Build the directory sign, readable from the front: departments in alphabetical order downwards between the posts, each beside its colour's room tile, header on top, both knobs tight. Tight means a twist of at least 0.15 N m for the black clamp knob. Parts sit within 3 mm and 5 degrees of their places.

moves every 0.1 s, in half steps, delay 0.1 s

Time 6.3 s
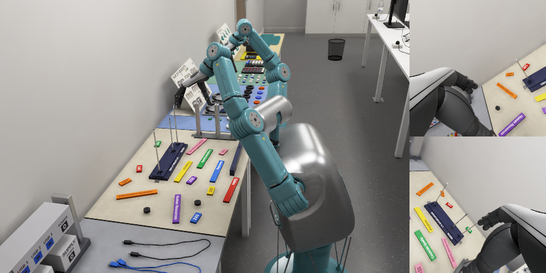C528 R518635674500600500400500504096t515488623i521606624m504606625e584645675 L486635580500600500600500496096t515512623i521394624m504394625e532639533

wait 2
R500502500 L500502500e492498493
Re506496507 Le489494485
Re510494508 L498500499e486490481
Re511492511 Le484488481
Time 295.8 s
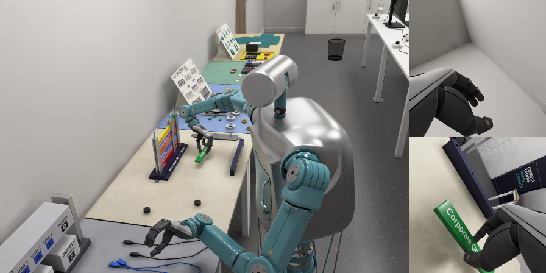C528 R489736660487593464593499464012t515527624i515564625m507545563e528665654 L454694450441517421511598513032t514477625i521430625m504430625e537713439

R483476472476526508500
R481474471473528509500
R479472470473528509500
R478472470473528509500
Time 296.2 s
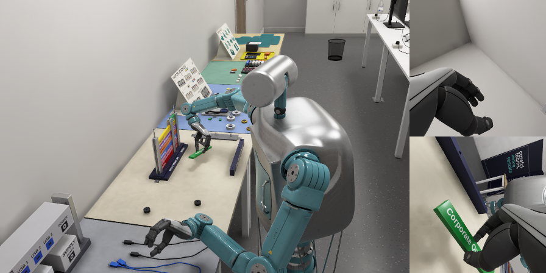C528 R485731654475584452585496448012t515527624i515564625m507545563e529664654 L454694450441517421511598513032t514477625i521430625m504430625e537713439

R476472469474528507500
R476472469474526507500
R476472469473526509500
R475472471473528509500
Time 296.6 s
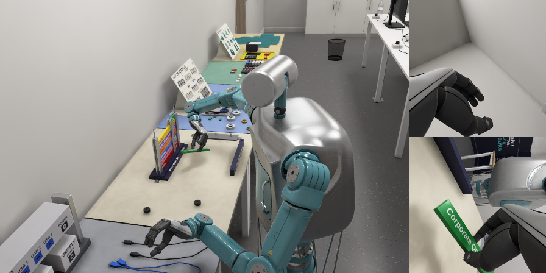C528 R480725647460573444574489433012t515527624i515564625m507545563e532663655 L454694450441517421511598513032t514477625i521430625m504430625e537713439

R472470472473528509500
R472470472473528509500
R474470474473528509500
R473470476473526509500
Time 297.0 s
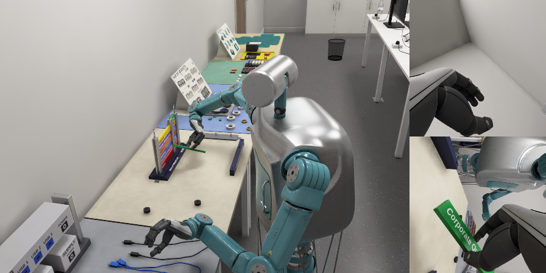C528 R473718640444558441560479423012t515527624i515564625m507545563e535659657 L454694450441517421511598513032t514477625i521430625m504430625e537713439

R473470476475526509500
R472472478476528508500
R471472480474528507500
R473470481473528509500
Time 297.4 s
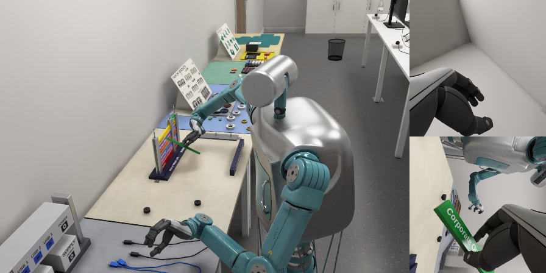C528 R467711635430544444545467417012t515527624i515564625m507545563e537655658 L454694450441517421511598513032t514477625i521430625m504430625e537713439

R472470483473528509500
R474472485473528509500
R475474486473526509500
R477474489475526509500
